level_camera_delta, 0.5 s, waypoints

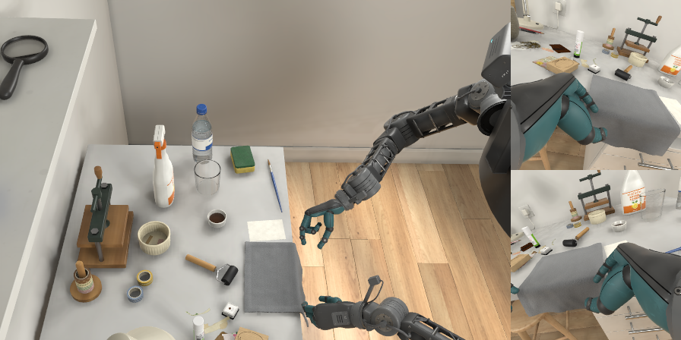R 228 1284 986, -20 67 -72, -96 0 26, 18, tips 15 24 124, 15 70 126, 6 43 74, -10 40 66. L 220 1287 794, -28 66 70, 93 0 37, 18, tips 15 -23 124, 15 -70 125, 7 -44 74, -10 -40 66. Base. Camera 2061, 4 71 70, 100 -5 0

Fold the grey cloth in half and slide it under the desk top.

R501494502500500500499t500500500m500500500r500500500 L501494498500500500499t500499500i500500500m500500500r500500500 B500500500
